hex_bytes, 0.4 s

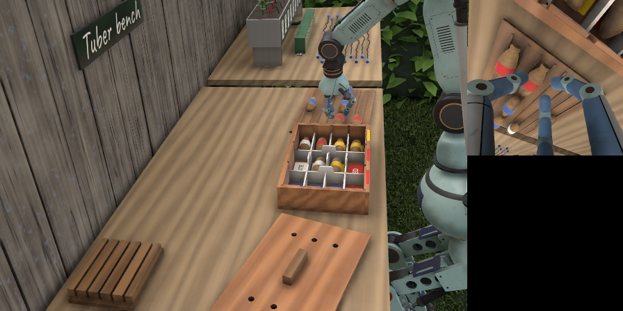R 270 762 1547, 7 98 18, -98 3 22, 32, tips 0 -34 146, 15 9 147, -18 10 146. Base. Camera 846, -4 50 86, 100 9 0

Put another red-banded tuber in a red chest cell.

7A681E93A7FA789804C59800800800800800800800800800800800800
